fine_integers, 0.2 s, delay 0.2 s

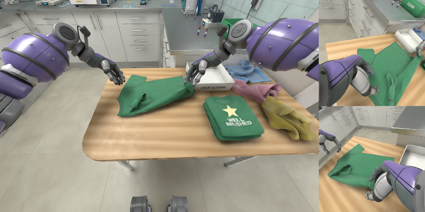R 560 -138 902, -59 44 -67, 81 36 -47, 32, tips 15 23 124, 21 70 126, 4 71 126, -12 71 122. L 582 185 893, -55 -53 -64, -82 24 51, 36, tips 15 -21 124, 21 -73 126, 4 -73 126, -13 -73 122. Base. Head 0 52. Camera 188 0 1205, 62 0 -78, 0 -100 0
55960,-13795,90168,-14269,-18176,226,3199,1504,2350,12412,2089,7038,12567,399,7060,12600,-1248,7059,12174,58201,18477,89319,15428,-16596,195,3647,1488,-2128,12431,2099,-7274,12560,383,-7276,12555,-1255,-7334,12192,0,0,0,-17,9019

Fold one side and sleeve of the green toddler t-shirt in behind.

55964,-13797,90165,-14269,-18175,224,3201,1523,2338,12390,2093,6976,12517,399,7059,12500,-1243,7027,12167,57903,16875,89526,13885,-19404,170,3912,1543,-2070,12431,2101,-7404,12560,381,-7413,12557,-1253,-7384,12191,1,14,0,-13,9017
